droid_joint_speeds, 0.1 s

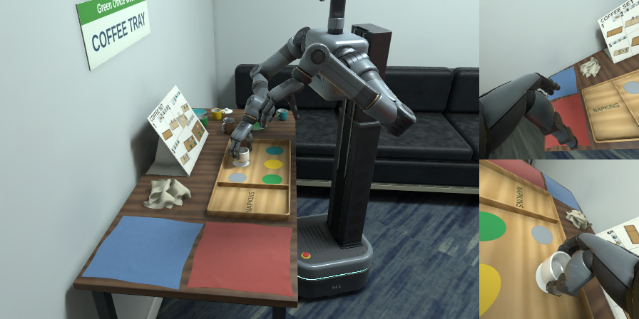R joints 40 36 -78 112 14 -61 60, 457 52 57, 0 0 -100, 83 55 0, 59, tips 17 10 123, 27 85 124, 6 87 124, -13 42 57. L joints -16 65 45 133 76 -92 21, 416 441 381, 0 0 -100, -100 0 0, 96, tips 17 13 122, 29 -106 123, 6 -107 125, -18 -107 121. Torso joints 717. Base. Camera 759 1527 868, -17 -86 -49, -98 20 -2

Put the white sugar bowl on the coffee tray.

[-0.02, 0.03, 0.01, -0.04, 0.00, 0.07, -0.02, 0.54, 0.000, 0.000, 0.000, 0.000, 0.000, 0.000, 0.000, 0.000, 0.000, 0.000, 0.000, 0.000, 0.00, 0.00, 0.00, 0.00, 0.00, 0.00, 0.00, 0.00, 0.000, 0.000, 0.000, 0.000, 0.000, 0.000, 0.000, 0.000, 0.000, 0.000, 0.000, 0.000, 0.000, 0.000, 0.000, 0.00]
